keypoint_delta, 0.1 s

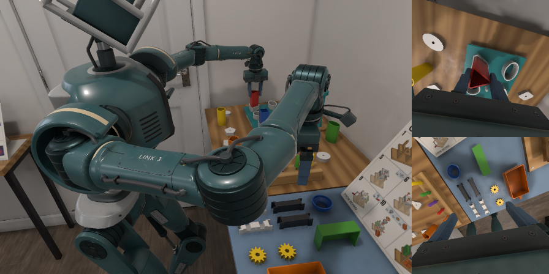R 193 410 507, 0 100 0, -13 0 -99, 110. L 209 547 1253, 0 100 0, 99 0 10, 41. Base. Camera 660, -4 53 85, 100 7 0

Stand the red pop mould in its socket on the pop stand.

R500500500 L500511500461500496539500504 B500500500
